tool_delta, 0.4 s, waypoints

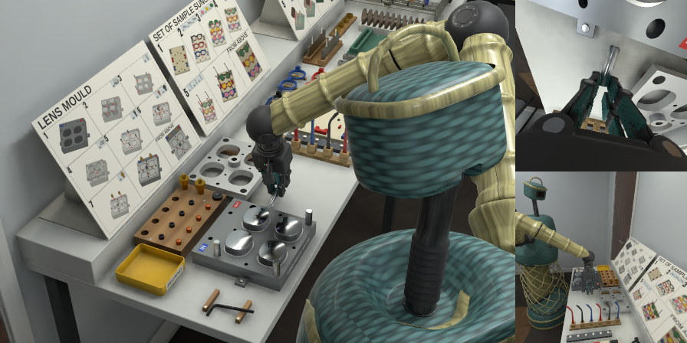R 46 1062 1406, 14 94 32, -91 0 42, 15. Base. Camera 1115, 0 59 81, 100 1 0

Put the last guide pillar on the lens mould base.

R506500487500483500485 B500500500
